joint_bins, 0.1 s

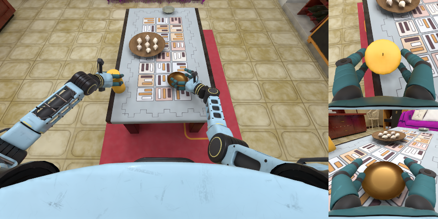R joints 20 -11 18 53 71 -46 -13, 623 -85 52, 74 62 -26, 64 -76 0, 88, tips 19 -52 131, 19 52 131, -19 52 131, -19 -52 131. L joints 18 48 -37 99 29 -44 120, 571 267 106, 70 -13 -70, -18 -98 0, 71, tips 19 45 132, 19 -42 133, -19 -42 133, -19 42 133. Torso joints 391. Camera 106 -2 672, 45 1 -89, 1 -100 0

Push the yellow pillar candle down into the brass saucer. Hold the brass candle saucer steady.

128 128 128 128 128 128 128 200 128 128 128 128 128 128 128 128 128 128 128 128 128 128 128 128 128 128 128 216 128 128 128 128 127 128 128 128 128 128 128 128 128
